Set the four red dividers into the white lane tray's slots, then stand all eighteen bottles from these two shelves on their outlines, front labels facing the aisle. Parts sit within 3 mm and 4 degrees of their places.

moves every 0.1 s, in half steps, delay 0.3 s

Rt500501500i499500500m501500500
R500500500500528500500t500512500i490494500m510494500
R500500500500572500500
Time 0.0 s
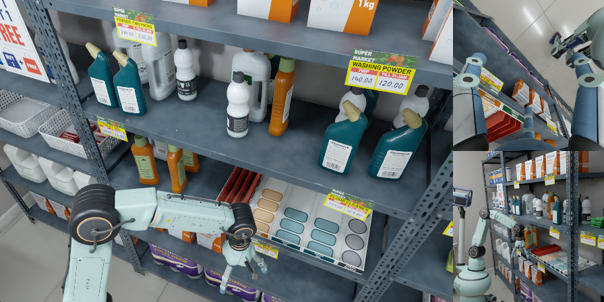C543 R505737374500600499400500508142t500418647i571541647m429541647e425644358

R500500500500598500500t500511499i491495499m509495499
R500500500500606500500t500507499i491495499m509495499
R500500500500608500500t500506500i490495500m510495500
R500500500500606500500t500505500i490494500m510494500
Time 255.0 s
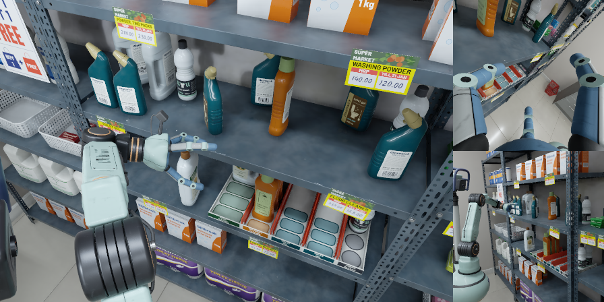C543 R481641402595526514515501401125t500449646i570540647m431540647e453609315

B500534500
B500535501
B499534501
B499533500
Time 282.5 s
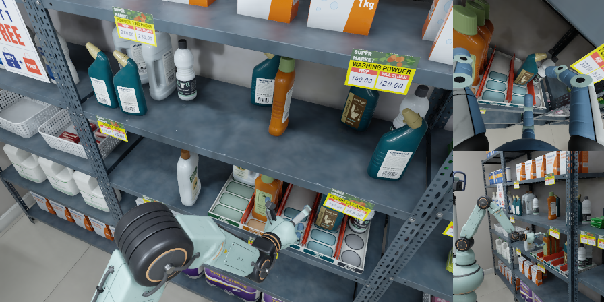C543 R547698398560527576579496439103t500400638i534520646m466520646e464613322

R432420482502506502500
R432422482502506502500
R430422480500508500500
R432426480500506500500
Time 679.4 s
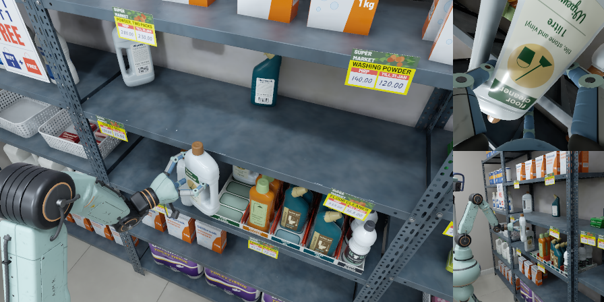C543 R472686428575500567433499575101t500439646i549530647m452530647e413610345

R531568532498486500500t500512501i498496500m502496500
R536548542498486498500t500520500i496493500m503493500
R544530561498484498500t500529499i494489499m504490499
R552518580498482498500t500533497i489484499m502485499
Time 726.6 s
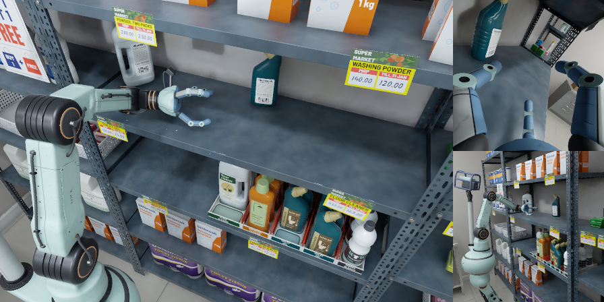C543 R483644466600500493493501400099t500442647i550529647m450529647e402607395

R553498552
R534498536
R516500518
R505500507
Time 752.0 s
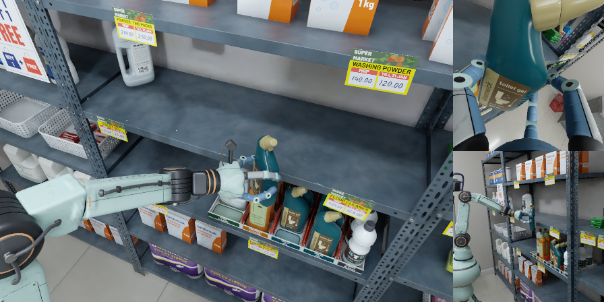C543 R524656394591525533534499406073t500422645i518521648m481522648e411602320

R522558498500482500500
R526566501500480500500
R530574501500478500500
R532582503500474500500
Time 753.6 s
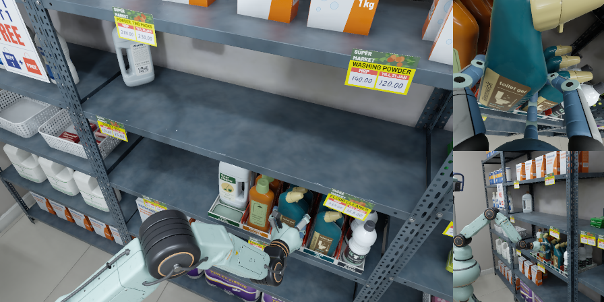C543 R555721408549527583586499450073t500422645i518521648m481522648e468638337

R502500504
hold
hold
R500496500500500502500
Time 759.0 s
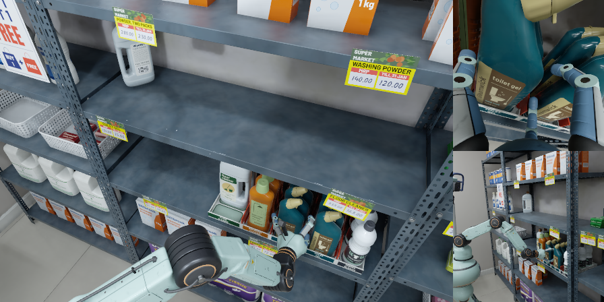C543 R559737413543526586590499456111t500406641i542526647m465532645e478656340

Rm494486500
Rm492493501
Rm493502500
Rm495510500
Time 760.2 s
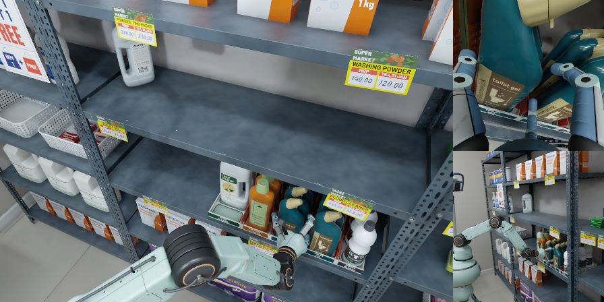C543 R559736413543526586590499456114t500406641i542525647m461536644e477655340

R500500498t500501501m501494501
hold
Rm500501500
hold
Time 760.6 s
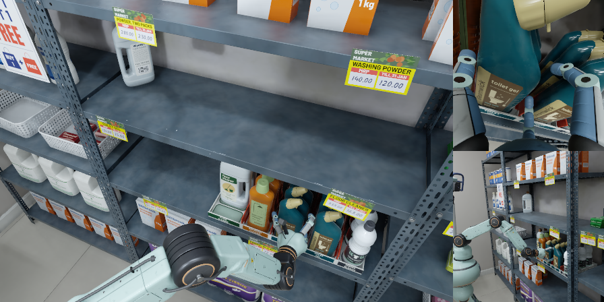C543 R559735413543526586590499456108t500406641i543525647m462521647e477655340

Rt500499500
hold
R498502500501504494500
R494504497501508488500
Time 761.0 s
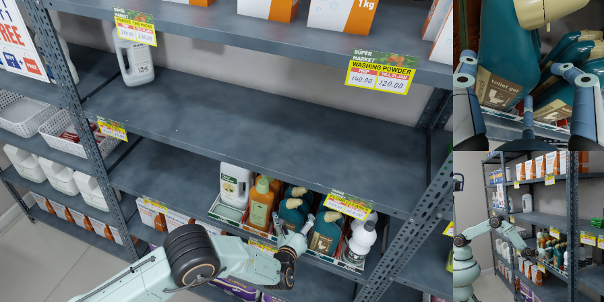C543 R559735413543526586590498456107t500407642i543524647m463521647e477655340

R492506495502510484500t500500499
R491506493502510482500
R491508491500512482500
R491506491500514482500t500501500
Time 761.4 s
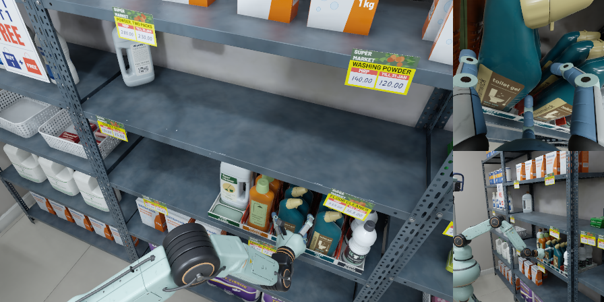C543 R559736413547524585588495453108t500406642i543524647m463522647e477655341

R491506493500514482500t500500501
R492508495498512482500
R492508495498512484500
R493508493498514484500
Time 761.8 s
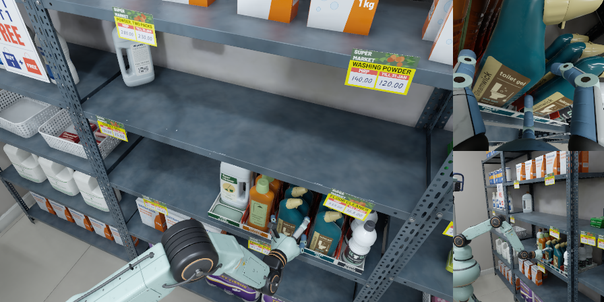C543 R557737411557516581582484446108t500406641i543524647m463522647e476655343

R493506493498512484500
R492504495499510488500
R496502498499506492500
hold
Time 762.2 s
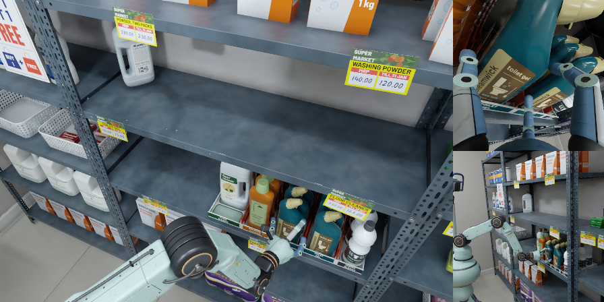C543 R556738410566509575574472438108t500406642i543524647m463522647e475657347

hold
hold
hold
hold
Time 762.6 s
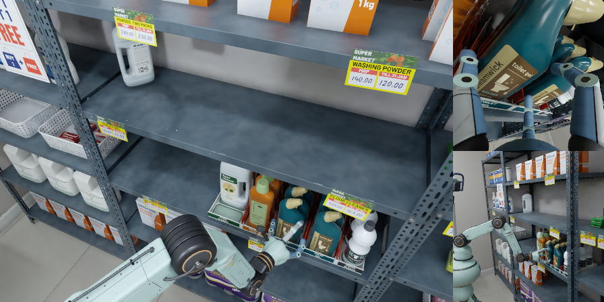C543 R555739409570505571569467435108t500406642i543524647m463522647e475659349

hold
R504500498
R506500497
R506500497
R508500497t500498498
R508500497t500496497
R506500497t500495496
Rt500496497
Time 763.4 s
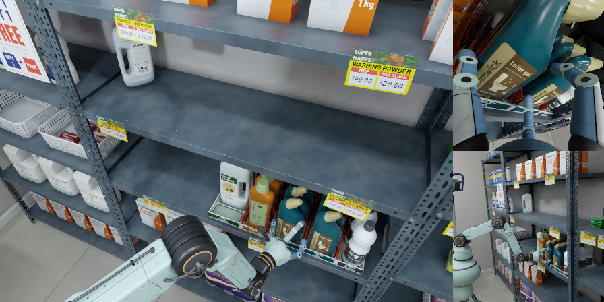C543 R556739409570505572569467435109t500405641i543524647m463522647e475659348

Rt500499499
Rt500504503
Rt500507504
R496500502t500507504
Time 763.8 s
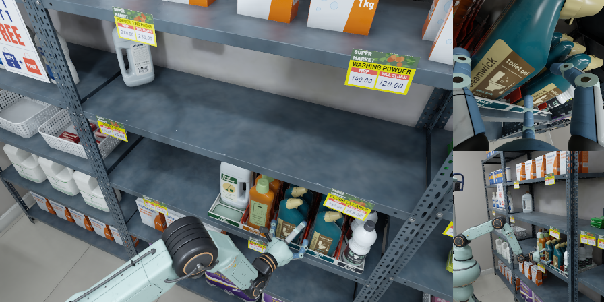C543 R557739408570505572569467435113t500399637i543524647m463522647e475659348

R494500503t500507505
Rt500507505
Rt500509506
R500500500t500506504
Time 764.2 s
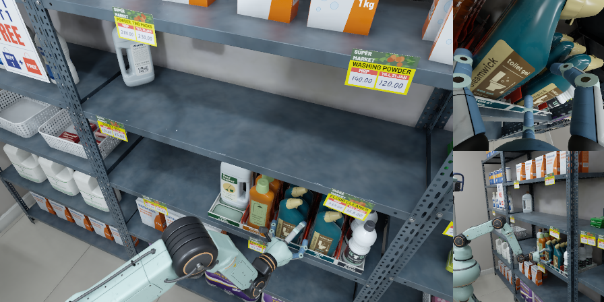C543 R556739408570506572569467436110t500403639i543524647m463522647e475659348

Rt500501501
Rt500492495
Rt500488491
Rt500493494
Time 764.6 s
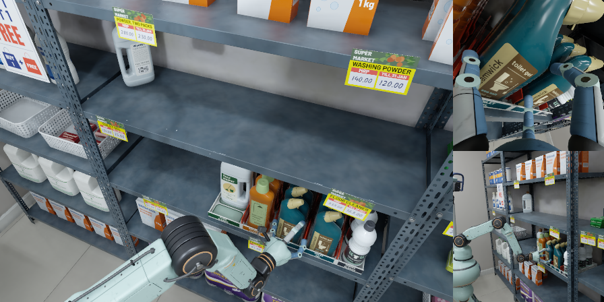C543 R556739408569506572569467436106t500409643i543524647m463522647e475659348

Rt500501500
Rt500507504
hold
R493498493t500504503
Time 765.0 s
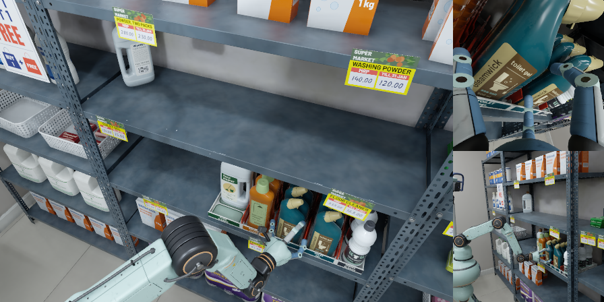C543 R556739408570505572569467435113t500399637i543524647m463522647e475659348

R480494480t500502502
R465490470504498502500
R452484465508496505500t500501500
R437476471508490505500
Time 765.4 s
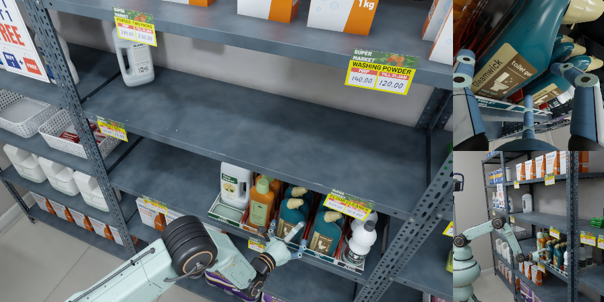C543 R555739408570505572569467435108t500405641i543524647m463522647e475658348

R421458485506482505500
R414446497504478502500
R415440505504474502500
R416438511502472502500t500499500
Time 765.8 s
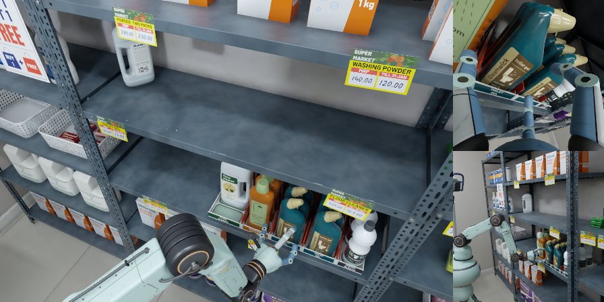C543 R547736402568505573571471436108t500407642i543524647m463522647e473652345

R418438511502474502500
R416436513504472502500
R416436513504472502500
R420440513502474504500
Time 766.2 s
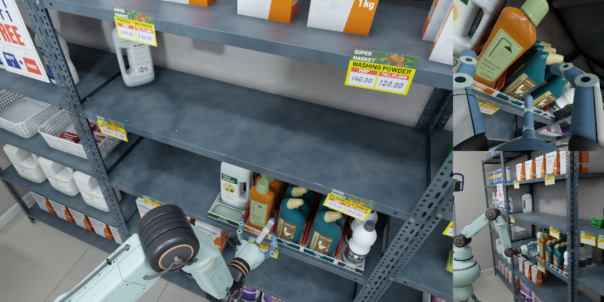C543 R525723402553504585583475450108t500407641i543524647m463522647e466638341

R426444512502474504500
R441454510502478502500
R455464509502484502500
R455466509502484502500
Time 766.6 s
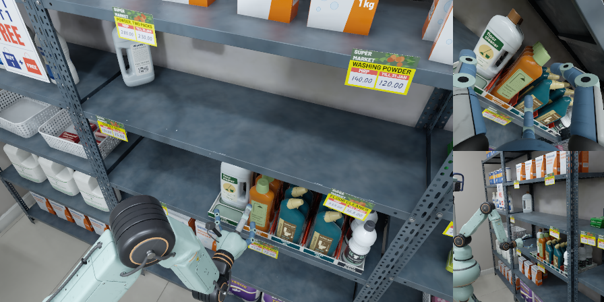C543 R507709405536504593591478466108t500406641i543524647m463522647e455626337

R443456510502480504500
R428446510502476504500
R422440512504474504500
R420440513503474506500
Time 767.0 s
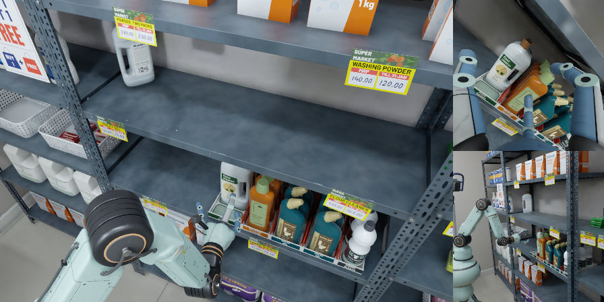C543 R495700407523504597596480478108t500406641i543524647m463522647e448619334

R418438513501474506500
R418438513501474506500
R418438513501472506500
R418440511501472506500
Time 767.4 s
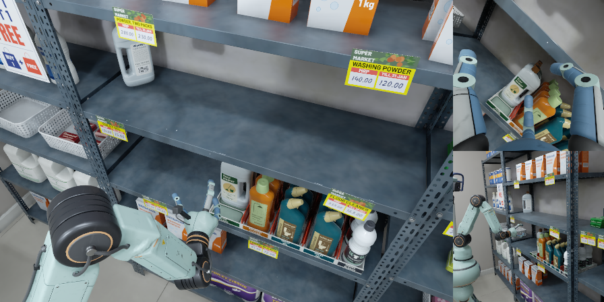C543 R477688409505503600599484496108t500406641i543524647m463522647e435611329

R416438511500474504500
R414440511499476506500
R415442507501476506500
R415442505501476506500
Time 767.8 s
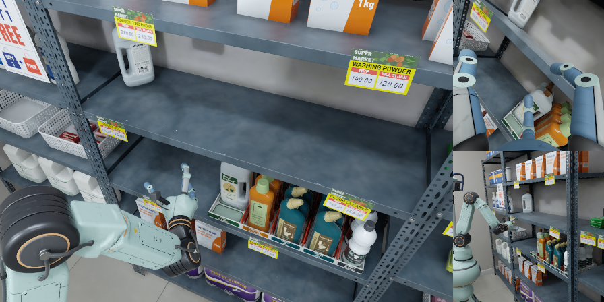C543 R459674412485502599598489515108t500406641i543524647m463522647e422605324

R415442503499478506500
R416444497499480506500
R415442489500480504500
R420440477500482504500
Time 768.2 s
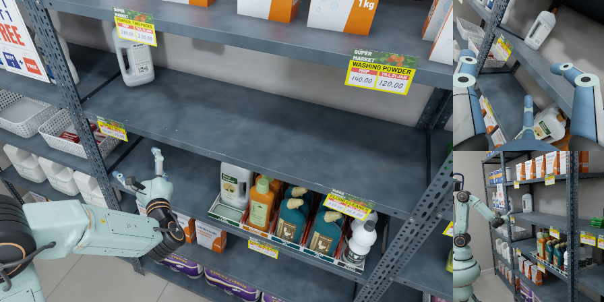C543 R439661414468501595594493532108t500406641i543524647m463522647e409601316

R425438468500482504500
R432440458500482504500
R437444455500484502500
R446454458500488502500
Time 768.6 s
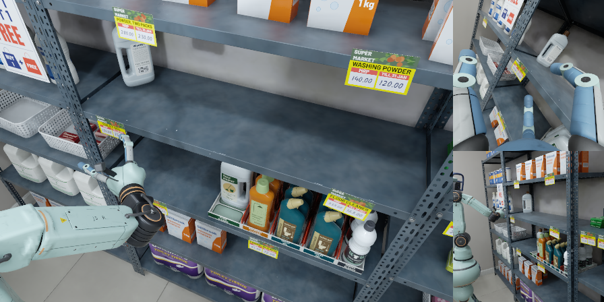C543 R420648411455501589589497545108t500406641i543524647m463522647e396600305

R461468468500492502500
R478482481500494502500
R493492493
R500498500
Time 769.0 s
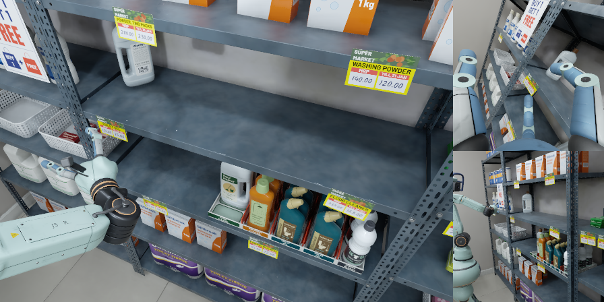C543 R406636402446501584584499554108t500406641i543524647m463522647e384602292

hold
hold
B504500500
B514500500
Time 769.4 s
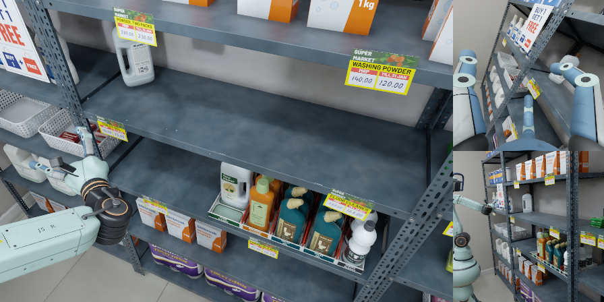C543 R403634399444501583583500556108t500406641i543524647m463522647e382603289

B528500500
B542500500
B551500501
B557501501
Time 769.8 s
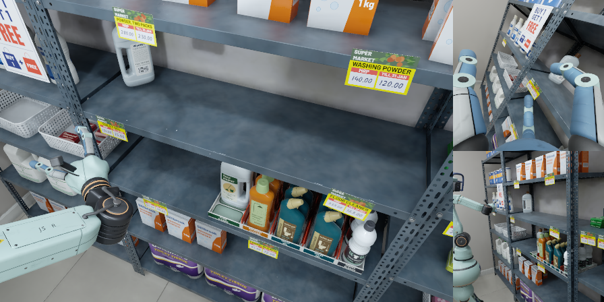C543 R403634400444500583583499556108t500406641i543524647m463522647e383603292

B558501500
B555500500
B547500500
B536500501
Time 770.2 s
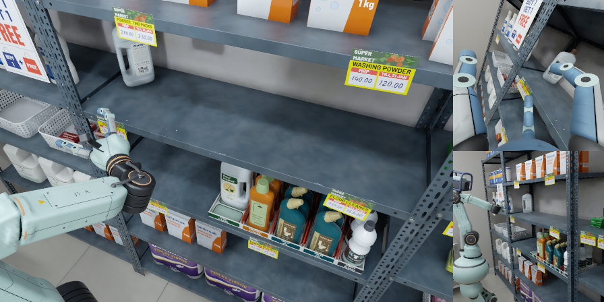C543 R412634421444500583583500556108t500406641i543524647m463522647e391603311

B523500501
B509500500
hold
hold
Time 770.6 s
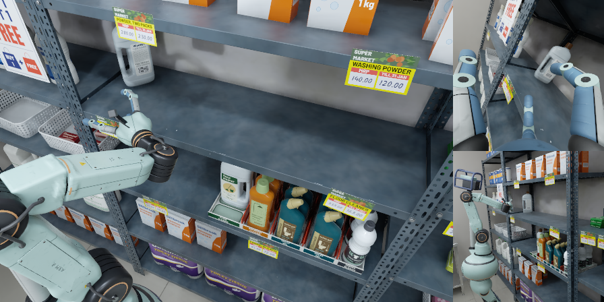C543 R421634441443501582582500557108t500406641i543524647m463522647e400603330

hold
hold
hold
hold
